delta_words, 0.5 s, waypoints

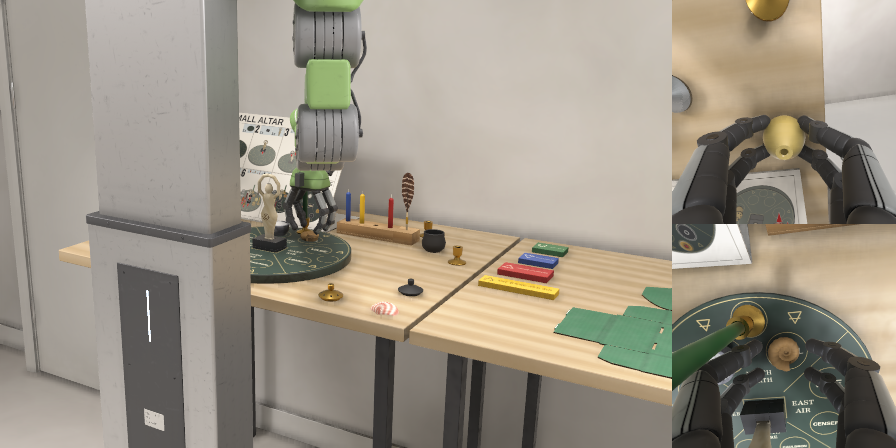R -56 507 1824, 0 100 0, 84 0 -55, 47, tips 19 -31 146, 18 32 147, -18 32 146, -18 -32 147. L -403 540 2095, 0 100 0, -77 0 64, 28, tips 19 22 146, 18 -23 146, -18 -21 146, -18 23 146. Base. Camera 563, 0 27 96, 100 -1 0

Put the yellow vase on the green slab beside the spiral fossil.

R right 4 up 85 away 3 ccw 2 close 19t500506500i500491499m500491499r500510499 L right 12 up 79 near 7 cw 1 close 15t499488496i500520493m500516494r500481493 B500500500
